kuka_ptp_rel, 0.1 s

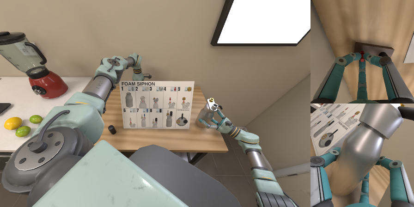R joints 37 16 -32 57 -77 74 154, 594 -10 897, 20 98 1, 98 -20 -1, 66, tips 0 -61 146, 19 24 143, -20 24 143. L joints 87 41 -118 31 -90 86 -161, 596 520 877, 0 0 -100, -55 -83 0, 7, tips 0 12 147, 10 -6 147, -9 -5 148. Torso joints 390. Base. Head 33 47. Camera 93 44 1424, 57 37 -73, 54 -84 0

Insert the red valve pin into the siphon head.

R: PTP_REL {A1 -0.05, A2 0.03, A3 0.01, A4 0.05, A5 0.01, A6 0.00, A7 -0.01}
R: GRIP(50.3)
L: PTP_REL {A1 3.37, A2 1.05, A3 -0.76, A4 4.59, A5 -1.31, A6 1.23, A7 2.97}
L: GRIP(0.0)
L: SET_thumb({thumb_x 0.0, thumb_y -2.1, thumb_z -1.2})
L: SET_index({index_x -2.8, index_y 1.7, index_z -1.8})
L: SET_middle({middle_x 2.8, middle_y 1.7, middle_z -2.3})
